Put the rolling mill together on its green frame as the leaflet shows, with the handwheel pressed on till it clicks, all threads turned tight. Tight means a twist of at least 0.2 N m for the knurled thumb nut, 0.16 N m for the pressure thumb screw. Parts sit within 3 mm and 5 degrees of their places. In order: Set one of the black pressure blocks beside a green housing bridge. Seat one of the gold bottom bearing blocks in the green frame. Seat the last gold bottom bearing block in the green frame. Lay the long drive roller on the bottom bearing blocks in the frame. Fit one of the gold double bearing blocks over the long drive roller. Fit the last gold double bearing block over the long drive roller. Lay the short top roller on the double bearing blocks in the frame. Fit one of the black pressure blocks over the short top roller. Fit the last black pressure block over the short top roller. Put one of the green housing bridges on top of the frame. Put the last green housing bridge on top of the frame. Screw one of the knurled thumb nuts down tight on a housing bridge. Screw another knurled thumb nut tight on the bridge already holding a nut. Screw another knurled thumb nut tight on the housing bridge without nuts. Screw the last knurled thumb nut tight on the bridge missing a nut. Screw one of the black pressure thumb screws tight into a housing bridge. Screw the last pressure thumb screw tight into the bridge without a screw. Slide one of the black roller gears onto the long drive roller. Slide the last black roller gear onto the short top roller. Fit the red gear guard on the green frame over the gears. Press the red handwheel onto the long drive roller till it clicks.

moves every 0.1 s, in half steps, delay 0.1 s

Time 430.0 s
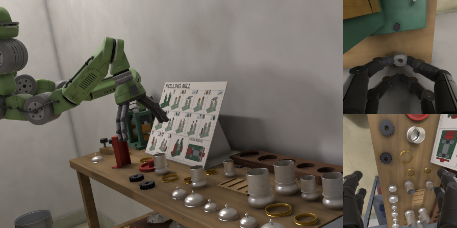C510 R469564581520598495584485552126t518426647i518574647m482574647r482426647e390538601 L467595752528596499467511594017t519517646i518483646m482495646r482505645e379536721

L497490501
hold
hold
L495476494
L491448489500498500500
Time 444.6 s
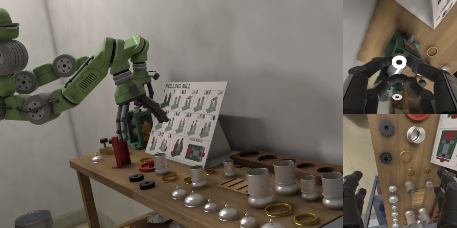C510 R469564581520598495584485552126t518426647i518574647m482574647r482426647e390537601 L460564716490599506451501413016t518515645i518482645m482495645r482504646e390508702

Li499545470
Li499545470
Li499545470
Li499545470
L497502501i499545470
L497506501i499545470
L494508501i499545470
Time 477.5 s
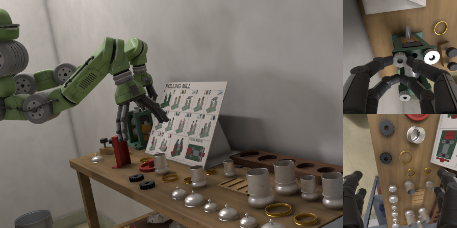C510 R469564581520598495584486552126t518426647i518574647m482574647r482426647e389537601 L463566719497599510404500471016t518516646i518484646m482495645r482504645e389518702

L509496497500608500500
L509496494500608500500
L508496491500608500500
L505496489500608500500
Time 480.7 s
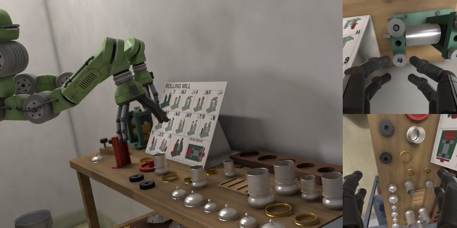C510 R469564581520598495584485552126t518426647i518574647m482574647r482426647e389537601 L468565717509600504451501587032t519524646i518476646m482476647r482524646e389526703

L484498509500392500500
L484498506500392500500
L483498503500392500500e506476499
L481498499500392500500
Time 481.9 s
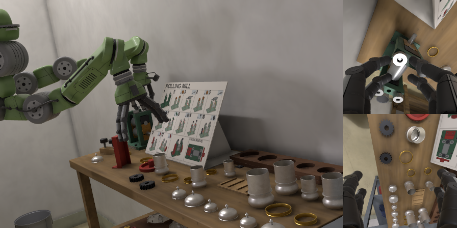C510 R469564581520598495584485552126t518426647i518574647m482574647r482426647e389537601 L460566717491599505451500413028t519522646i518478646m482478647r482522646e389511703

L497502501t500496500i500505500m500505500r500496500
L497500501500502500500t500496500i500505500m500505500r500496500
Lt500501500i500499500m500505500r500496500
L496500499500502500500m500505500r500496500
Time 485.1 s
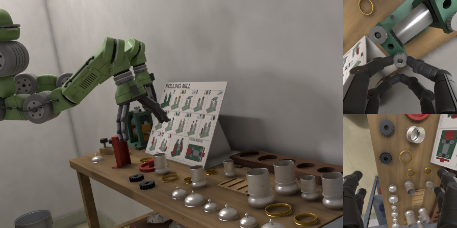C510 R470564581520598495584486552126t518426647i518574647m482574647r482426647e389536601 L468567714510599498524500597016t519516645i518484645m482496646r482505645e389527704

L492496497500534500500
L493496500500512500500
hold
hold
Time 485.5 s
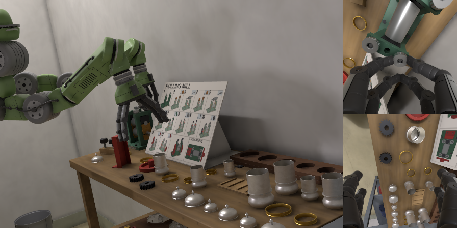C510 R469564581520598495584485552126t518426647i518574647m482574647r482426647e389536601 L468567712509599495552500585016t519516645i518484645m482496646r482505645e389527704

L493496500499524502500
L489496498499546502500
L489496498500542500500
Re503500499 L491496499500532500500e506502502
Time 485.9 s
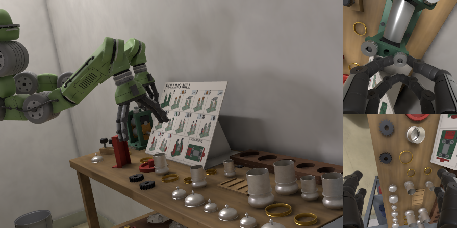C510 R469564581520598495584485552126t518426647i518574647m482574647r482426647e389536601 L468567712508599493566500575016t520516645i518484645m482496646r482505645e389527704

L488496499502538501500
L488496499502546501500
L490496500500534500500
hold
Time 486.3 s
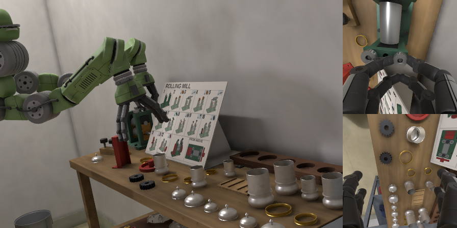C510 R469564581520598495584485552126t518426647i518574647m482574647r482426647e389536601 L467567711505599491584500554016t520516645i518484645m482496646r482505645e390527704

hold
L493496503502510501500t497469481i501545468
L492496502502518501500i501545468
L492496502500522500500i502545469
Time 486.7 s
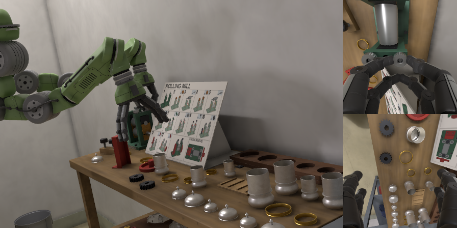C510 R469564581520598495584485552126t518426647i518574647m482574647r482426647e389536601 L466567711505599491589500546016t520516645i518484645m482496646r482505645e390527704

L492496502500522500500i502545469
L494496501500514500500t499469482i502545469
Li502545468
L494496501500504500500i502545468
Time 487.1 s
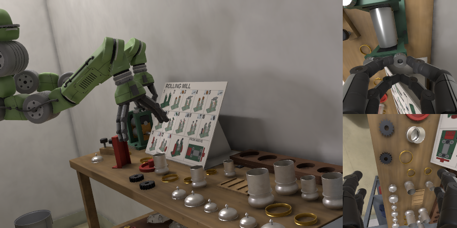C510 R469564581520598495584485552126t518426647i518574647m482574647r482426647e389536601 L466567711503599490594500535017t519516645i518484646m482496646r482505645e390527705

Li502545468
Li502545468
Lt499475488i502536479m500536474r500464475
Lt500491497i501514495m500514493r500486494
Lt500501500i500500501m500500501r500500501
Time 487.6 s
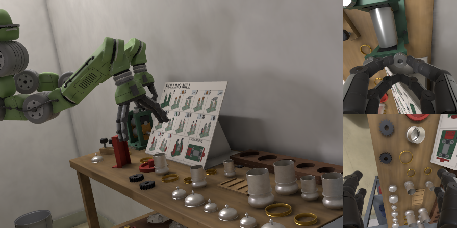C510 R469564581520598495584485552126t518426647i518574647m482574647r482426647e389536601 L466567711503599490594500535017t520516645i518484646m482496646r482505646e390527705

Li500499500m500499500r500501500
Lt499501499i500499499m500499499r500501499
Lt499501500i500499499m500499499r500501499
Lt500506500i500495499m500494499r500506499
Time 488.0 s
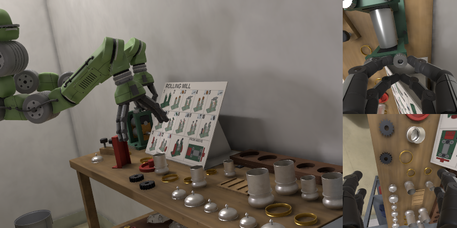C510 R469564581520598495584485552126t518426647i518574647m482574647r482426647e389536601 L465566711503599490594500534022t520519645i518481646m482493647r482508646e390527705

Lt499511501i500490500m500485500r500516500
L496494499t499509501i500492501m500483501r500516501
L494480501500498500500t499503501i500497501m500487501
L488468499500492500500t500501500i500499500m500491500r500507500
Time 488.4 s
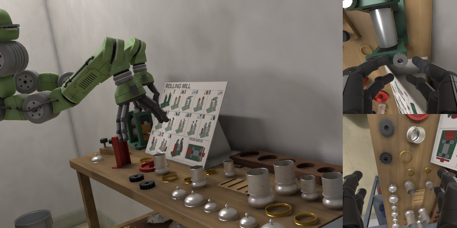C510 R469564581520598495584485552126t518426647i518574647m482574647r482426647e389536601 L465566711503599490594500534040t518529646i518473646m482479647r482522646e390527705

L471468497502474501500t500502500i500498500m500492500r500507500
L451476493502456501500t500501500
L435486492502442501500
L426494491501432503500
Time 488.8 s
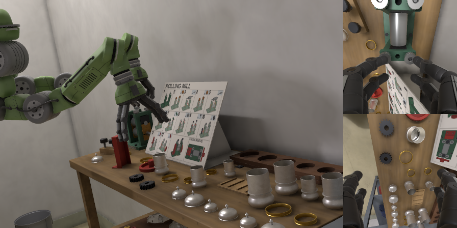C510 R469564581520598495584486552126t518426647i518574647m482574647r482426647e389536601 L459560710506600492584500555043t518530646i518471646m482471647r482529647e386527704

L420500489501424503500i500499500
L415500490501416503500
L410506490499412502500
L410514487499412502500
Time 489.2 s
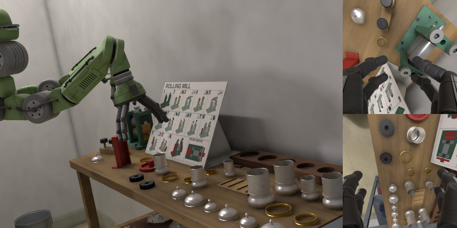C510 R469564581520598495584486552126t518426647i518574647m482574647r482426647e389536601 L442559708509600497540499592043t518530647i518470646m482470647r482530647e370531700

L420528489499422502500
L440546493497442501500
L463564497497464501500
L481578499499482502500
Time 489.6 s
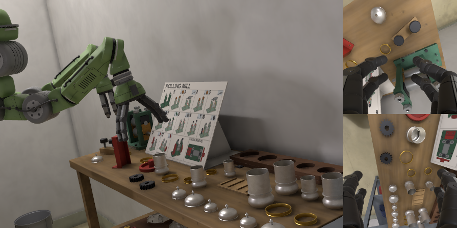C510 R469564581520598495584485552126t518426647i518574647m482574647r482426647e389536601 L427567706511599501490500600043t518530647i518470646m482470647r482530647e352536697

L493576500
L496564499500498500500
L497542501
L494518501
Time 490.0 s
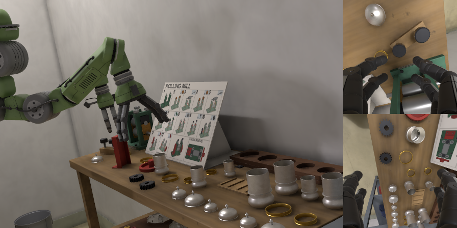C510 R470564581520598495584486552126t518426647i518574647m482574647r482426647e389536601 L426582706510599501485500599043t518530647i518470646m482470647r482530647e348546696

hold
L497498501
hold
L500508500
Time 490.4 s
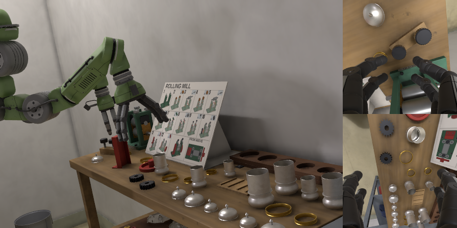C510 R469564581520598495584485552126t518426647i518574647m482574647r482426647e389536601 L426583706510599501485500599043t518530647i518470646m482470647r482530647e347547696

L501522498
L502532497
L499536497
L497532501
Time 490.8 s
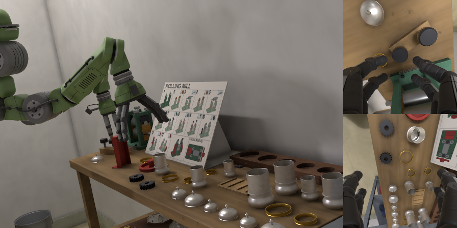C510 R469564581520598495584485552126t518426647i518574647m482574647r482426647e389536601 L427589705510599501485500599043t518530647i518470646m482470647r482530647e347549696

L497526501
L497516501t500495500i500505500m500506500r500495500
L497506501500502500500
Lt500495500i500505500m500506500r500495500
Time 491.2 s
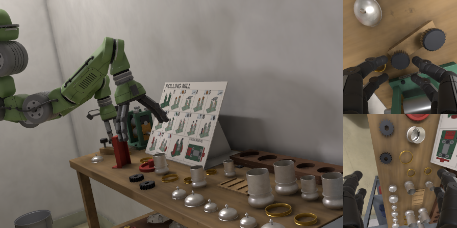C510 R469564581520598495584485552126t518426647i518574647m482574647r482426647e389536601 L427593705510599501485500599039t518527647i518472646m482473647r482528647e347552696

L497498501500500500500t500495500i500505500m500506500r500495500
Lt500495500i500505500m500506500r500495500
Lt500495500i500505500m500506500r500495500
Lt500501500i500499500m500506500r500495500
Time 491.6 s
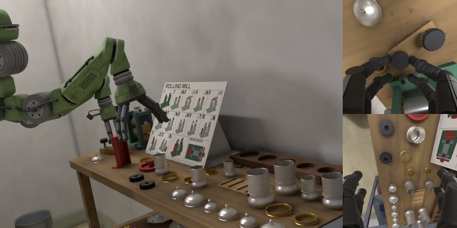C510 R469564581520598495584485552126t518426647i518574647m482574647r482426647e389536601 L427593705510599501485500599029t518522647i518477647m482480647r482522647e347552696

Lt500501500m500506500r500495500
Lm500506500r500495500
Lm500506500r500495500
Li500501500m500506500r500495500
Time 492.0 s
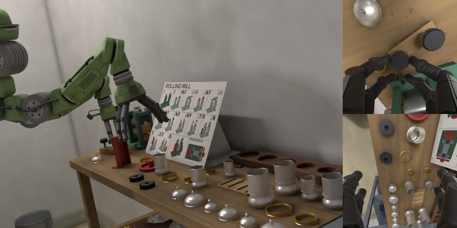C510 R469564581520598495584485552126t518426647i518574647m482574647r482426647e389536601 L427593705510599501485500599031t518523647i518476647m482487647r482516647e347552696

Lm500506500r500495500
Lm500506500r500495500
Lm500505500r500495500
Lr500495500
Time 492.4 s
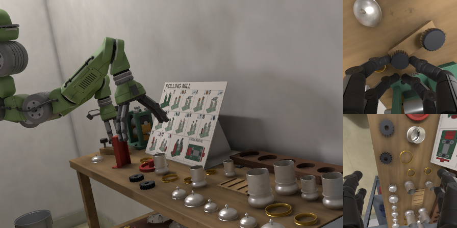C510 R469564581520598495584485552126t518426647i518574647m482574647r482426647e389536601 L427593705510599501485500599030t518523647i518476647m482493647r482510647e347552696

Lm500502499r500495500
Lt500491497i500511496m500512494r500490495
Lt500477491i500531487m500530481r500472483
Lt500466482i500545473m500543464r500459466
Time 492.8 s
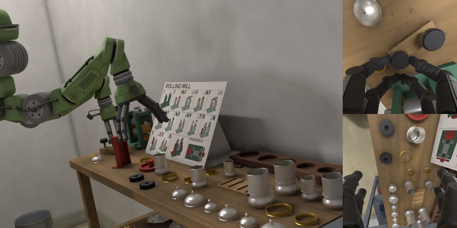C510 R469564581520598495584485552126t518426647i518574647m482574647r482426647e389536601 L427594705510600501485500599027t518521646i518478646m482495647r482507646e347552696

Lt500465480i500548469m500545460r500456463
hold
hold
hold
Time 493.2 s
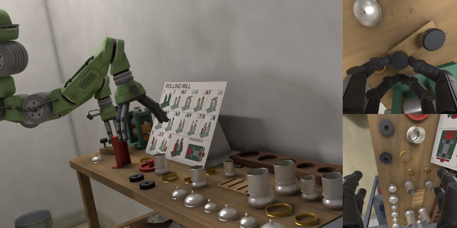C510 R469564581520598495584485552126t518426647i518574647m482574647r482426647e389536601 L427594705510599501485500599024t518519646i518479646m482497646r482506645e347552696

L497496501
L497492501
L497484501
L497474501
L497462501
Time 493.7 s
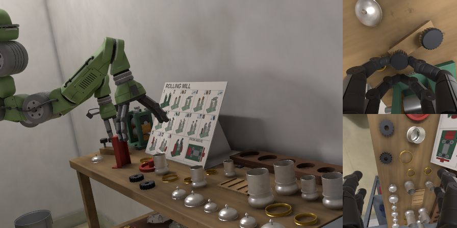C510 R469564581520598495584485552126t518426647i518574647m482574647r482426647e389536601 L427591705510599501485500599024t518519646i518479646m482497646r482506645e347552696

L497456501
L497458501
L497468501
hold
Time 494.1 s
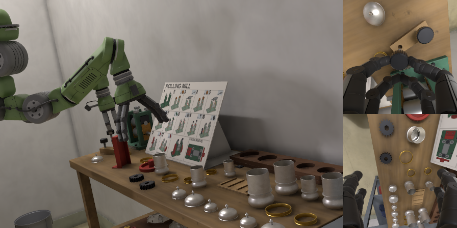C510 R469564581520598495584485552126t518426647i518574647m482574647r482426647e389536601 L427583705510599501485500599024t518519646i518479646m482497646r482506645e348547696

hold
hold
hold
hold
L497474501
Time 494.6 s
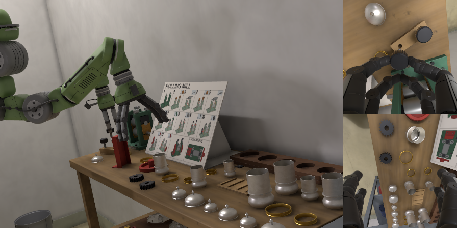C510 R469564581520598495584485552126t518426647i518574647m482574647r482426647e389536601 L427582705510599501485500599024t518519646i518479646m482497646r482506645e348546696

L497448501
L497426501500498500500
L499414502500496500500
L505416506497484501500
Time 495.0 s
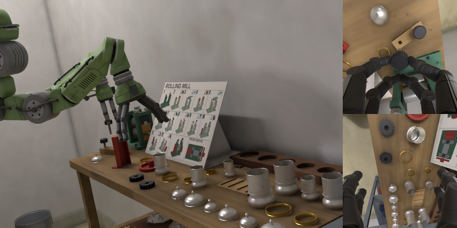C510 R469564581520598495584485552126t518426647i518574647m482574647r482426647e389536601 L427570705510599502484500599024t518519646i518479646m482497646r482506645e349540696

L514434512496468502500
L525458520493444503500
L535476526493426503500
L537486530493414503500
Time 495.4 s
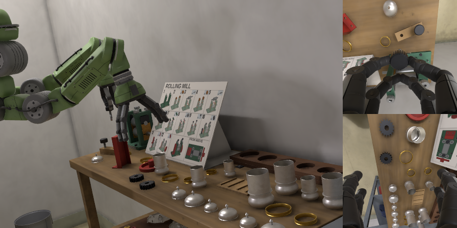C510 R469564581520598495584485552126t518426647i518574647m482574647r482426647e389536601 L431559708508600501455503589024t518519646i518479646m482497646r482506645e354527697

L535488531493410503500
L530490530493408503500e541470518
L529490529495408504500e541480518
L524492529495408504500e535480516
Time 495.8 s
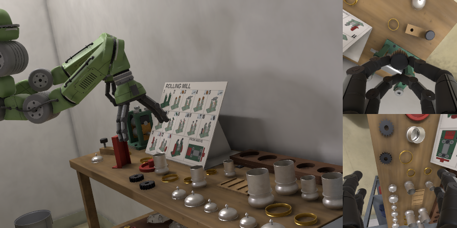C510 R469564581520598495584485552126t518426647i518574647m482574647r482426647e389536601 L439557715504600500409504541024t518519646i518479646m482497646r482506645e363518701

Re504506501 L520492528498408503500e530482516
L516492526499406504500e530488516
L513490523499408504500e528490516
L509488526499408504500e523488516
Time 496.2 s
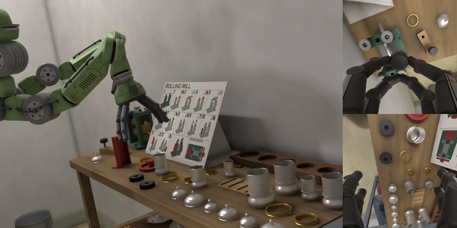C510 R469564581520598495584485552126t518426647i518574647m482574647r482426647e390537601 L444555720499600499404499474024t518519646i518479646m482497646r482506645e370514704

L505492525499408504500e520490516
L500492522502408504500e517490514
L497490522504408505500e514492512
L493490522504408505500e513490513
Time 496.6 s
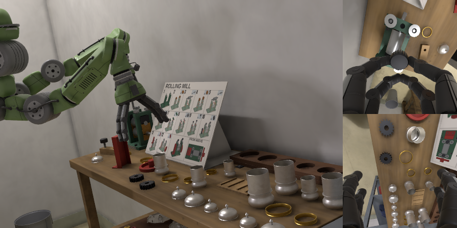C510 R469564581520598495584485552126t518426647i518574647m482574647r482426647e390537601 L445554725496600498442496418024t518518646i518479646m482497646r482506645e375511707

Re502502501 L489490519504408505500e507486512
Re503504499 L486490517505410506500e503484509
L484492516505414506500
L485494514505432503500e500492507
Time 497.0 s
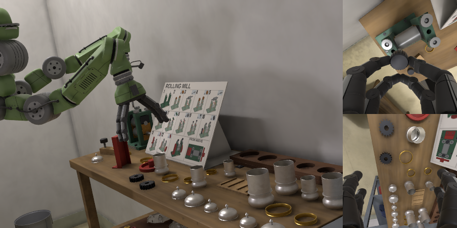C510 R469564581520598495584485552126t518426647i518574647m482574647r482426647e390537601 L443552729492600498506498400024t518518646i518479646m482497646r482506645e376508709

L489500509503454502500e501504506
L492512504502478501500
L496518502502492501500
L496516499
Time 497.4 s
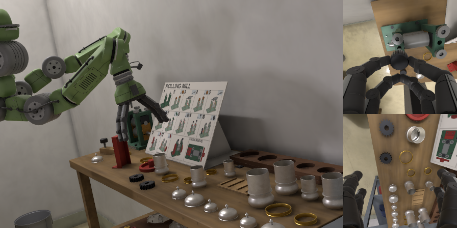C510 R469564581520598495584485552126t518426647i518574647m482574647r482426647e390538601 L442554731491600497535501406024t518518646i518479646m482497646r482506645e375508710

hold
hold
hold
L496506502498500499500
L496512502
